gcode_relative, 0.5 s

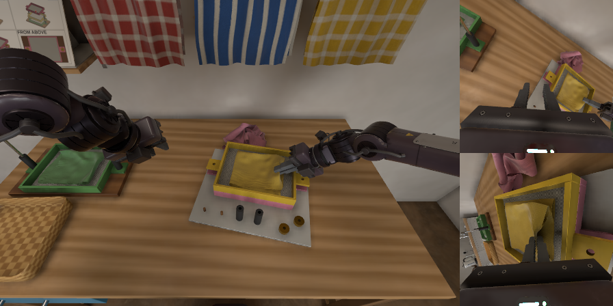R 541 -161 74, 19 68 -71, -11 -70 -70, 4. L 484 179 235, 55 -15 -82, 25 -91 33, 27. Base. Head 0 47. Camera 135 0 595, 68 0 -73, 0 -100 0

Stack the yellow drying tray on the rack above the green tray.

T1 G91 G1 X-0.8 Y-3.1 Z1.2 A0.0 B0.0 C0.0 S18.0
